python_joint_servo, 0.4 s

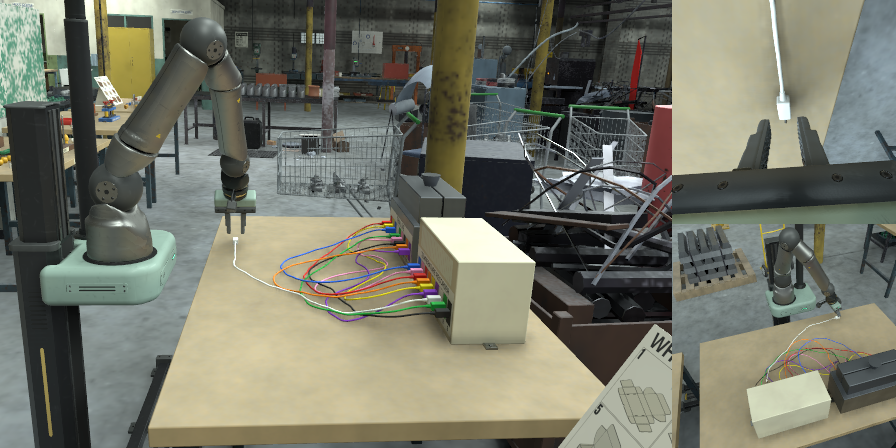R joints 8 28 52 140 -21 9 -35, 287 288 46, -3 39 -92, -100 -5 1, 28. Torso joints 535. Base. Camera 408 -1395 533, 9 96 -27, 100 -9 3
arm.servo_j([0.138, 0.493, 0.906, 2.446, -0.361, 0.150, -0.609])
arm.gripper.move(0.028)
torso.move(0.535)
base.move(0.000, 0.000, 0.000)

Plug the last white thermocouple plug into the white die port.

arm.servo_j([0.014, 0.533, 0.763, 2.450, -0.395, 0.067, -0.593])
